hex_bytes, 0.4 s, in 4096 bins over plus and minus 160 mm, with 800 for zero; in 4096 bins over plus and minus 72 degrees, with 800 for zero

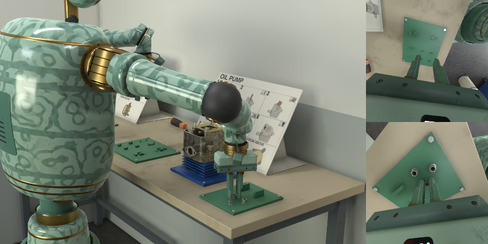R 149 582 1395, 0 100 0, -98 0 -19, 12. L -140 394 1813, -1 100 1, -81 0 -58, 30. Base. Camera 606, 0 26 97, 100 -1 0

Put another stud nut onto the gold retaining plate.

6A57FA44A7FF803560FFF800800800800800800BA2800800800
